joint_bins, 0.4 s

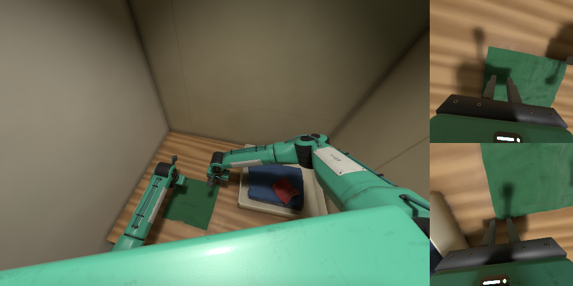R joints 57 22 -105 79 63 -61 -87, 505 -86 41, -3 1 -100, 41 91 -1, 24. L joints 8 7 -24 89 14 -84 1, 512 118 61, 12 -14 -98, -39 -92 8, 24. Torso joints 895. Base. Head -9 52. Camera 129 -11 880, 61 -9 -79, -15 -99 0

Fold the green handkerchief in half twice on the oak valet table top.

129 126 132 124 140 125 119 84 91 137 120 173 111 133 141 84 128 128 128 128 128 128
